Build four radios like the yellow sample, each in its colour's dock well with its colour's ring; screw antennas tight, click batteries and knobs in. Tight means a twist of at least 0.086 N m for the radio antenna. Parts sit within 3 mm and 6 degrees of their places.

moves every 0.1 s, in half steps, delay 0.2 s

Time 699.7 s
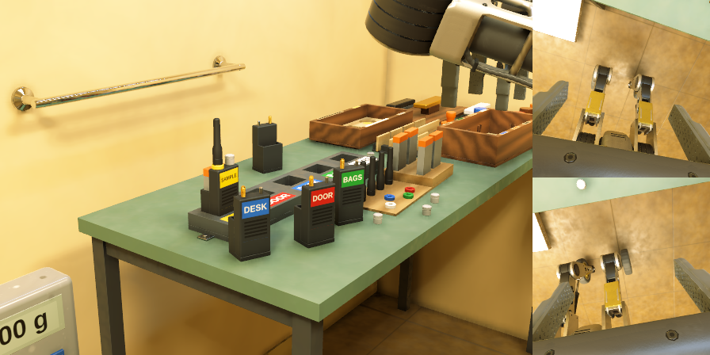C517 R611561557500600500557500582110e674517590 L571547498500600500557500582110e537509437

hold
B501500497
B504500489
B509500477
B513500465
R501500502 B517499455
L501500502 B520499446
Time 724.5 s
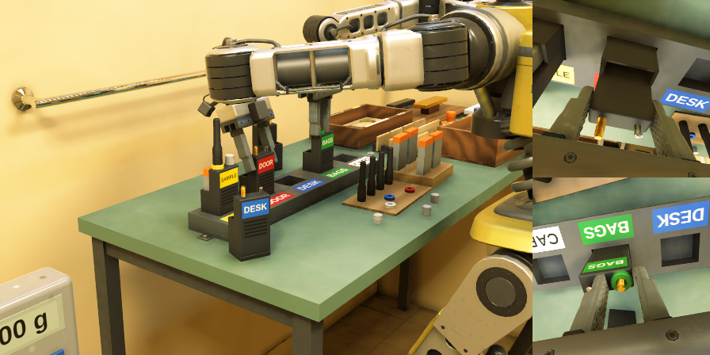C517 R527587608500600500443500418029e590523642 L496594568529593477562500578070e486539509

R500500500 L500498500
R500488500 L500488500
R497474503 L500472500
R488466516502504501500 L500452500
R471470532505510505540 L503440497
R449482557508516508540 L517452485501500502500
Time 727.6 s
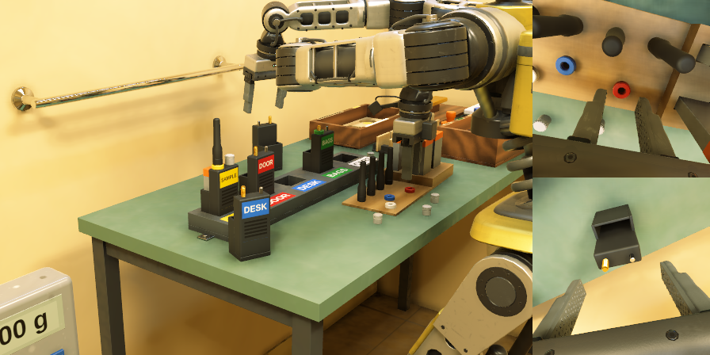C517 R497582641487598517420500441082e576525628 L575609593500600500556500583033e514544556

R502554499 L500530500
R500550500 L501520502
R500538500 L500510500
R500524500 L500504500500500500467
R500512500
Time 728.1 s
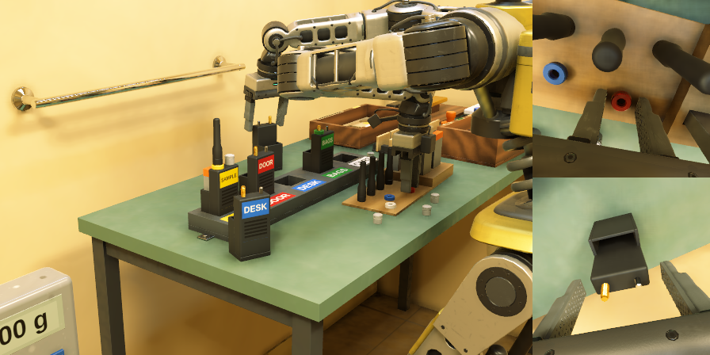C517 R497594641488598516420500441082e575532628 L576615593500600500557500583033e514547556

hold
hold
R500498500500500500460
R500498500500500500460
R500500500500500500460
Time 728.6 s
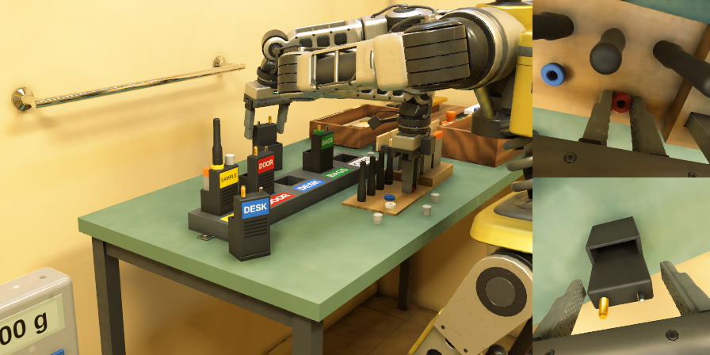C517 R497596641488598516420500441080e575532627 L576615593500600500556500583021e514547556

R500500500500500500490
R500500500500500500490 L500498500
R500500500500500500490 L499488498
R500498500 L497472497500498500500
R500488500 L488450487500492500500
R502476499500496500500 L477428475500486500500
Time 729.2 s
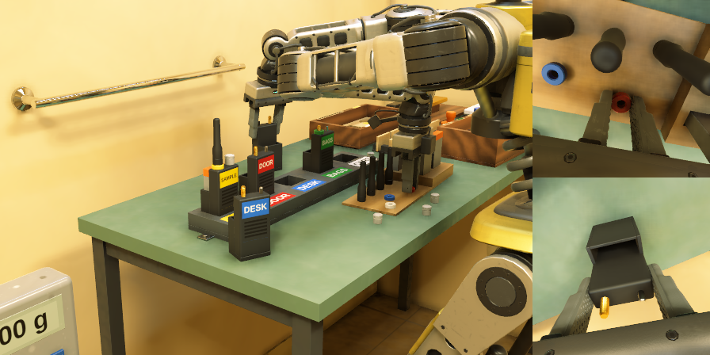C517 R497596641488598516420500441057e575532628 L575612593500600500556500583021e514546556

R514468496500474494500 L461414463500478500500
R528468495501448487500 L447412454498474501500
R542472493502424483500 L428424453498470501500
R551478491501406479500 L410440457498468501500
R556482492499396480500 L396458465498468501500
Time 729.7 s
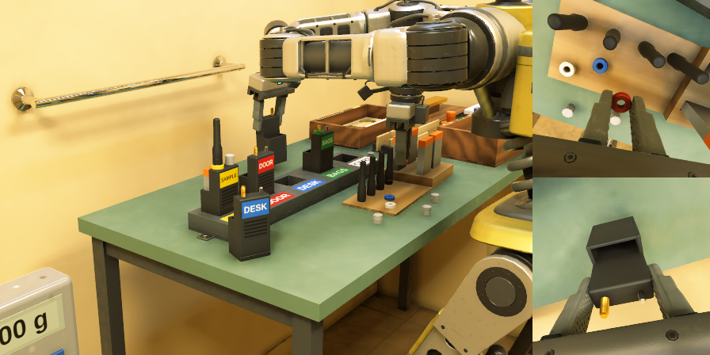C517 R502589640490599513445506417057e580528633 L563591583500600500538500592021e501535545

R556482492495394481500 L387472470500470500500
R555482490493394481500 L385482472500472500500
R553482490494394483500 L383484473498472501500
R555482490493394487500 L382486475498472501500
R556482492489394488500 L382486475501470502500
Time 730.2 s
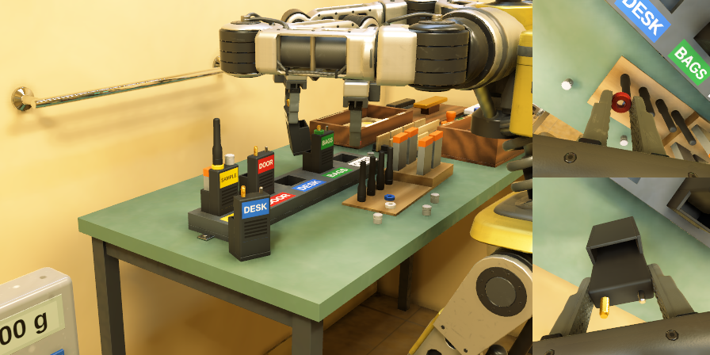C517 R516585638498600505530505405057e590525642 L537584575501600500514500599021e487531518

R555482490487394489500 L384486474501470502500
R555484490487394491500e536490520 L386486474500472500500
R553490490484394494500 L397488477498476501500
R554496492482394494500 L410490480499478502500
R552504493481394497500 L436494486501484502500
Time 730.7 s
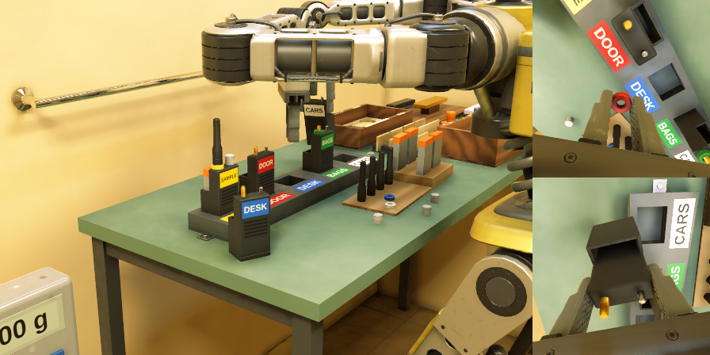C517 R532580635507600496598493483057e600523648 L503579567501600500485500599021e485530497

R549510491479396499500 L461496492500490500500
R545514490480406501500 L483498496
R540518494482420501500
R528514497488442501500
R516508498492464502500
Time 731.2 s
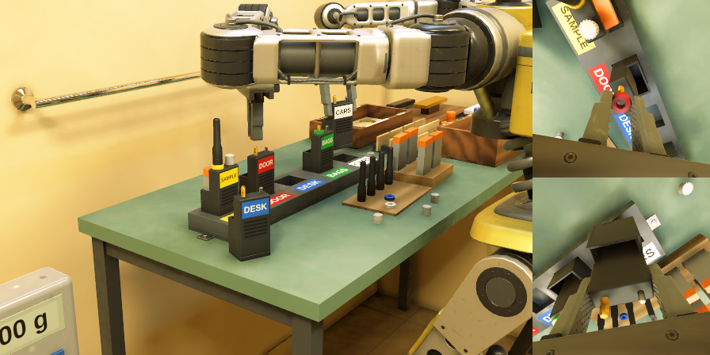C517 R544582633514598488579496562057e608528652 L493578565501600500476501597021e485530494

R506504498496484501500
hold
hold
R500500500500500500500
L500502500
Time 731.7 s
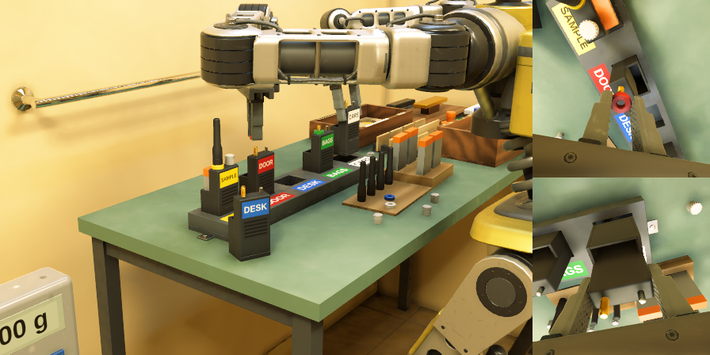C517 R547584633516598487562500578057e609529652 L493578565500600500477500597021e485530494

R501510498 L500510500
R501520498 L500520500
R499528498502500499500 L500526500
R500530500 L500528500
R500532500 L499528498
R500528500 L500526500
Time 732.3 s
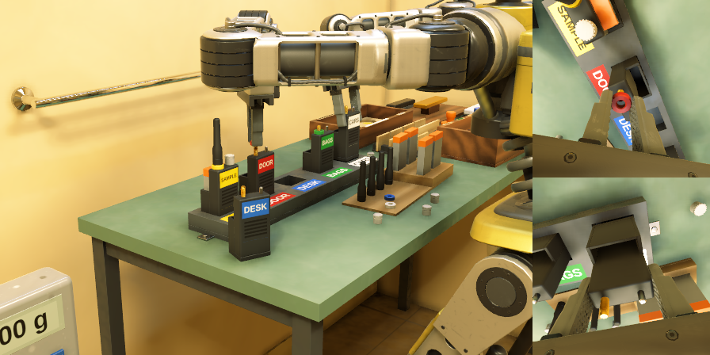C517 R547589633516598487562500578057e609531652 L493583565501600500477501597021e485532494

R500516500 L500516500
R500506500
hold
R500502500500500500500 L500504500500500500500
hold
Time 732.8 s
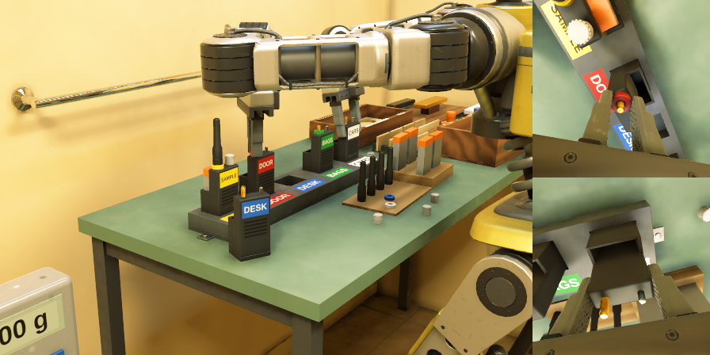C517 R547594633516598488562500578057e609533652 L493587565500600500477500597021e485533493

R500504500500500500512 L500504500500500500510
Re500494500 L500504500500500500508
hold
hold
hold
hold
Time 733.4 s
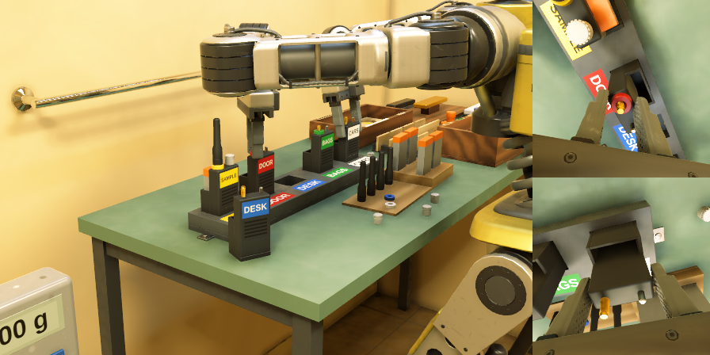C517 R547594633516598488562500578069e609533652 L493587565500600500477500597029e485533493

R500496500 L500498500
R500486500 L500486500
R500472500 L504472499500496500500
R500450500 L518454489500480500500
R500438494 L529446476500458500500
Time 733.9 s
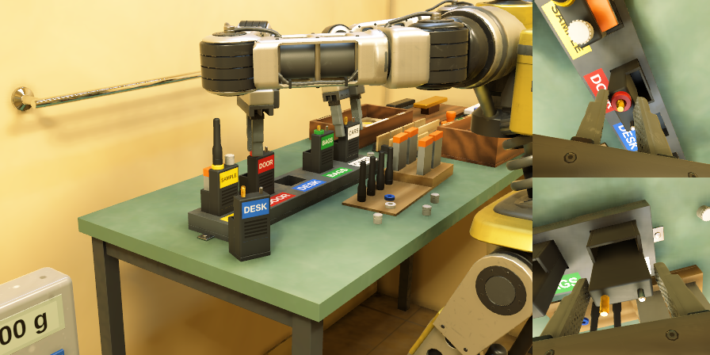C517 R547590633516598488562500578069e609531652 L494583565500600500474500596029e485532493

R507452471501498502500 L529458451500432500500
R515476445503498503464 L520478427500410500540
R524502417503498505500 L504496404500396500540
R533518398504498507500 L490508391500390500540
R542530392504498507500e496508499 L480516383500388500523
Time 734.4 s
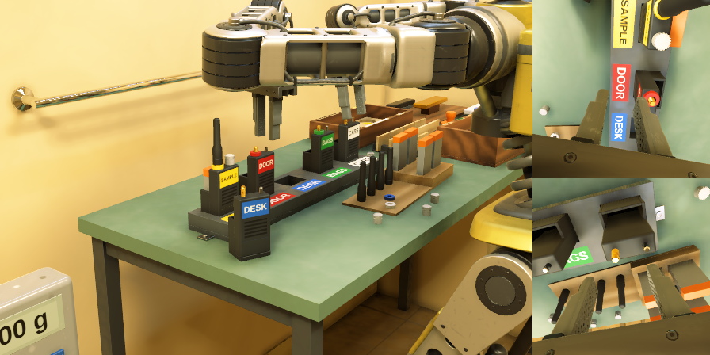C517 R551583619513599490561500579033e610527653 L498576547500600500415499552069e488529478

R544534391506496507500e484508496 L476518382500390500500
R544536389506496507500e468510490 L478516390499398498500
R540538390504496507500e452516482 L479516404499410498500
R526544394504496507500 L484510432498436501500
R513556398504498507500 L491506457498460501500
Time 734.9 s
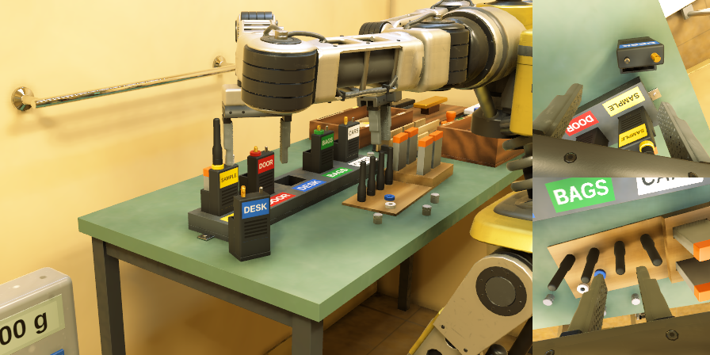C517 R562591592507600495558500581033e604530650 L493580520500600501405500469082e505530449

R498560412504498507500 L495504481500482500500
R488558429504498507500 L498502494500494500500
R485544452503498505500 L500500500
R490526470
R495512487
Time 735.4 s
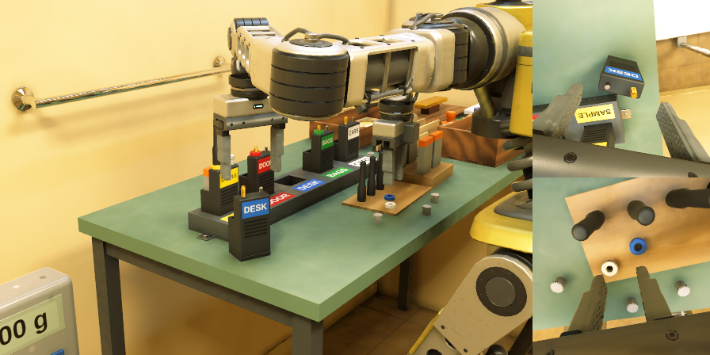C517 R561605571501600500556500583033e585539638 L492581514500600500412500452082e510530444

hold
hold
hold
R500506500 L500508500500502500500
R500514500 L502516499
R500526500 L502532499
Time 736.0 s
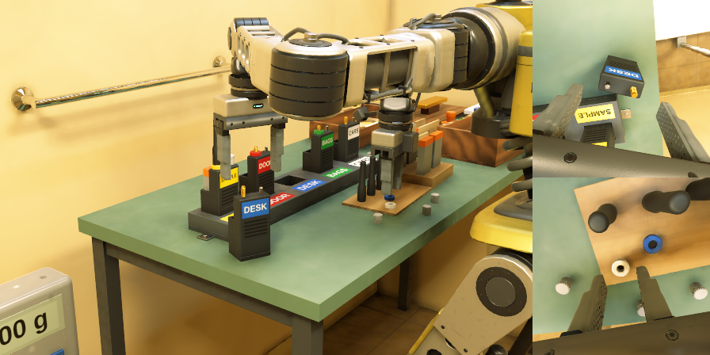C517 R561607569500600500556500583033e584541636 L492581514500600500412500452082e509530444

R499534498501500502500 L501546498
R500530500 L501554498
R500520500 L500550500500502500500
R500510500 L500538500
R500504500500500500467 L500524500
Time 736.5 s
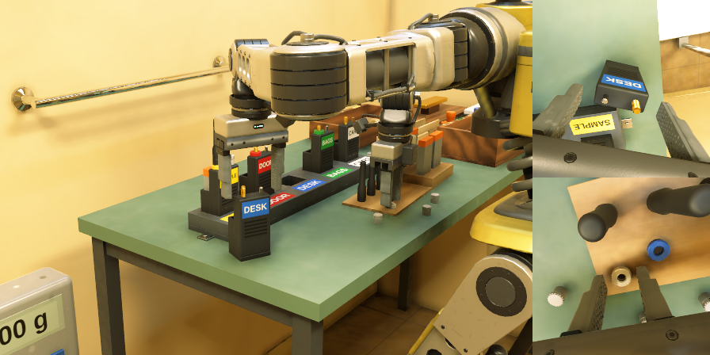C517 R561614569500600500556500583033e584545636 L492593514500600500412500453082e509530444

L500512500
hold
hold
L500500500500500500460
L500500500500500500460
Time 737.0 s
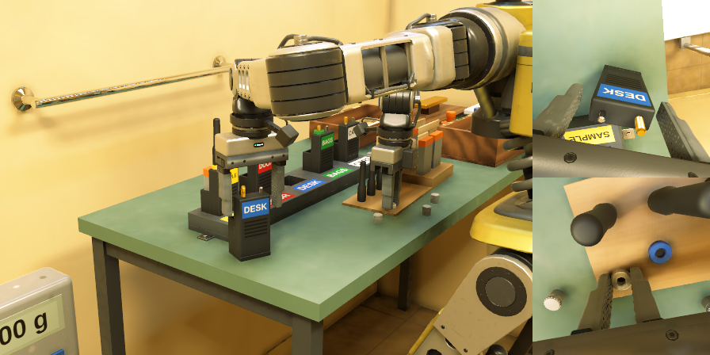C517 R561615569500600500556500583021e584545636 L492596514500600500412500453082e509531445

L500500500500500500460
L500500500500500500490
R500498500 L500500500500500500490
R498486501 L500500500500500500490
R499470504500498500500 L500498500
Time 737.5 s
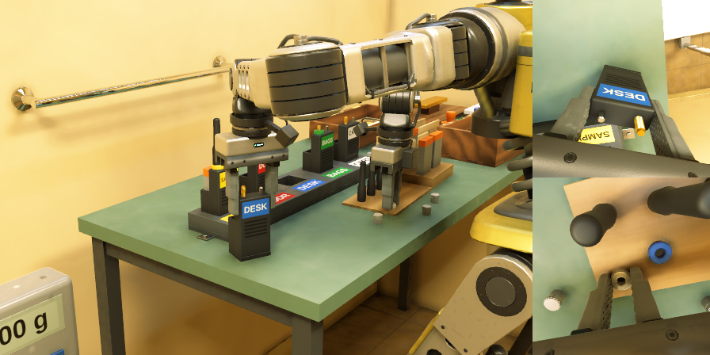C517 R561614569500600500556500583021e584545636 L492596514500600500411500453058e509531445

R497444513500494500500 L500486500
R494420526500490500500 L503472503500498500500
R489406544500486500500 L515462525500496500500
R483406562499482498500 L530458550500492500500
R477422585499480498500 L544456575500488500500
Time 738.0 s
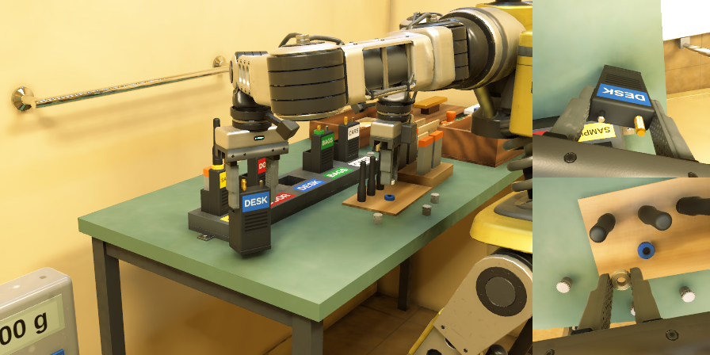C517 R559598574499600500550501586021e588534640 L494591516500600500412500452058e508531446

R473442602500480500500 L553458592500484500500
R471460613500480500500 L557460599500484500500
R469472618500480500500 L557462601500484500500
R469480618500480500500 L552468606500482500500
R468482616502480499500e527500508 L547476610500482500500e461462636
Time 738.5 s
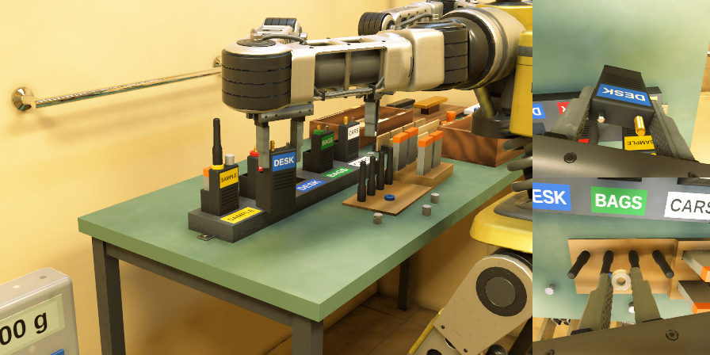C517 R551582605500600499532501595021e606526651 L509579543499600499420499440058e491532470

R470484607502482501500e527492509 L540486616502484499500e477460632
R477486593501484502500 L533494618502484499500e491476633
R483490569501488502500 L524506618501484498500
R488492540502492499500 L512512617502484499500
R494496518 L494526603502486499500
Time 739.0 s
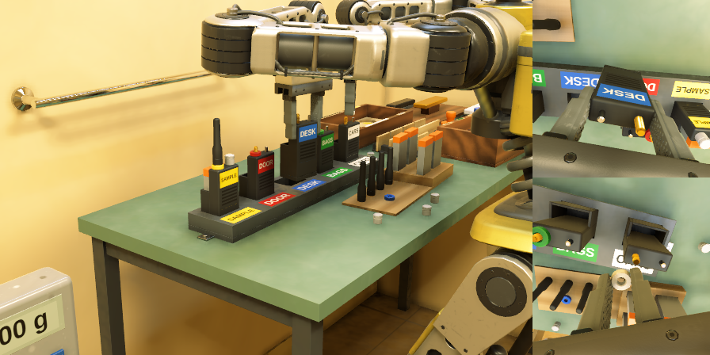C517 R545579629499600499519501598021e613525653 L517578574500600499431500428058e486526506

L478534582500488500500
L472530553500490500500
L478520528502494501500
L487510512
L495504503
